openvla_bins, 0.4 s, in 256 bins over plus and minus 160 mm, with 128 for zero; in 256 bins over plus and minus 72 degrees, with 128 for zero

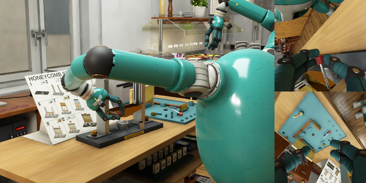R 364 -235 1790, -29 91 29, 26 36 -89, 38, tips 0 -28 145, 12 27 147, -12 27 147. L -71 88 1384, 72 53 45, -61 79 3, 8, tips 0 13 145, 12 -10 145, -12 -14 147. Base. Camera 480, 0 -98 -19

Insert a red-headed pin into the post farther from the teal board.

128 128 128 128 128 128 78 128 128 128 128 128 128 128 128 128 125 127 131 127 129 127 0 128 128 128 128 128 128 128 128 128 128 128 128
